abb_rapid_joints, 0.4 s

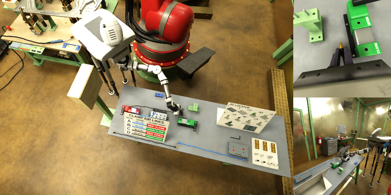R joints -35 99 113 68 -67 -58 99, 993 117 46, 55 33 -77, 56 -83 4, 14. Torso joints 592. Base. Camera 1109 -469 1615, -30 26 -92, 69 73 -2
MoveAbsJ [-35.1,99.0,112.8,68.3,-66.6,-57.7,98.7], vmax, fine, tool0;
g_MoveTo 13.6;
Set_torso [591.5];
Set_base [0.0,0.0,0.0];

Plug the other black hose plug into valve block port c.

MoveAbsJ [-31.5,95.7,102.0,49.5,-85.8,-67.9,107.7], vmax, fine, tool0;
g_MoveTo 0.0;
